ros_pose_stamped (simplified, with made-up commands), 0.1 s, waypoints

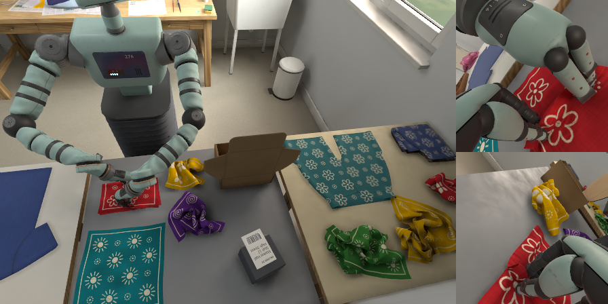R 476 -26 794, 9 0 -100, 2 100 0, 0, tips 12 31 106, 18 44 106, 3 44 107. L 552 -29 794, 9 0 -100, 2 100 0, 0, tips 13 -34 106, 18 -45 106, 3 -41 107. Base. Camera 1003 242 1704, -58 15 -80, 16 99 6
right_pose: {position: {x: 0.4756, y: -0.0256, z: 0.7939}, orientation: {x: 0.011, y: 0.999, z: 0.001, w: 0.044}}
right_gripper: {position: 0.0001}
right_thumb: {thumb_x: 0.0121, thumb_y: 0.0311, thumb_z: 0.1060}
right_index: {index_x: 0.0182, index_y: 0.0440, index_z: 0.1059}
right_middle: {middle_x: 0.0034, middle_y: 0.0435, middle_z: 0.1069}
left_pose: {position: {x: 0.5517, y: -0.0288, z: 0.7942}, orientation: {x: 0.009, y: 0.999, z: -0.001, w: 0.043}}
left_gripper: {position: 0.0000}
left_thumb: {thumb_x: 0.0128, thumb_y: -0.0335, thumb_z: 0.1061}
left_index: {index_x: 0.0179, index_y: -0.0450, index_z: 0.1062}
left_middle: {middle_x: 0.0033, middle_y: -0.0413, middle_z: 0.1067}
base: {forward: 0.0000, left: 0.0000, turn_left: 0.000}

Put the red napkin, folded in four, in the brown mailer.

right_pose: {position: {x: 0.4756, y: -0.0263, z: 0.7914}, orientation: {x: 0.010, y: 0.999, z: 0.003, w: 0.041}}
right_gripper: {position: 0.0000}
right_thumb: {thumb_x: 0.0138, thumb_y: 0.0476, thumb_z: 0.1008}
right_index: {index_x: 0.0169, index_y: 0.0356, index_z: 0.1029}
right_middle: {middle_x: 0.0039, middle_y: 0.0369, middle_z: 0.1037}
left_pose: {position: {x: 0.5515, y: -0.0279, z: 0.7904}, orientation: {x: 0.010, y: 0.999, z: 0.000, w: 0.041}}
left_thumb: {thumb_x: 0.0135, thumb_y: -0.0496, thumb_z: 0.1011}
left_index: {index_x: 0.0167, index_y: -0.0344, index_z: 0.1022}
left_middle: {middle_x: 0.0039, middle_y: -0.0351, middle_z: 0.1041}
base: {forward: 0.0000, left: 0.0001, turn_left: 0.000}
